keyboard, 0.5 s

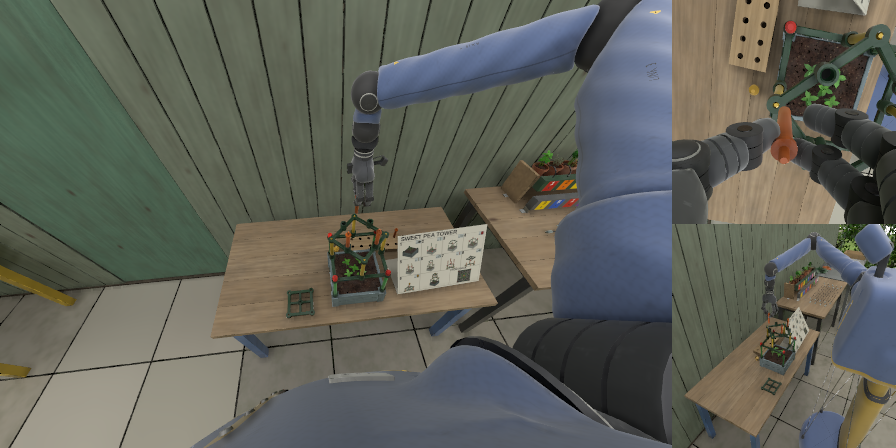R 83 561 607, 1 100 2, 23 2 -97, 10, tips 0 -15 177, 15 24 178, -15 12 179. Base. Camera 1036, 0 76 65, 100 0 0

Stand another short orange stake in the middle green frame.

> a43 r1 s42 x10
